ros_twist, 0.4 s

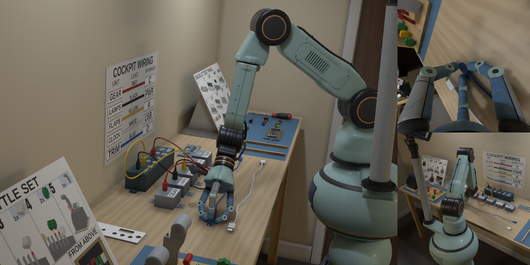R 357 319 17, -1 71 -71, 1 -71 -71, 20, tips 0 -20 147, 16 7 146, -16 7 146. Base. Camera 95 1558 636, 24 -93 -29, -96 -27 7

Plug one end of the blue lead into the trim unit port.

twist: {linear: {x: 0.000, y: 0.000, z: 0.000}, angular: {x: 0.00, y: 0.00, z: 0.00}}
gripper: {position: 0.002}
thumb: {thumb_x: 0.000, thumb_y: -0.014, thumb_z: 0.000}
index: {index_x: -0.036, index_y: -0.024, index_z: -0.019}
middle: {middle_x: 0.034, middle_y: -0.024, middle_z: -0.019}
cmd_vel: {linear: {x: 0.000, y: 0.000}, angular: {z: 0.000}}
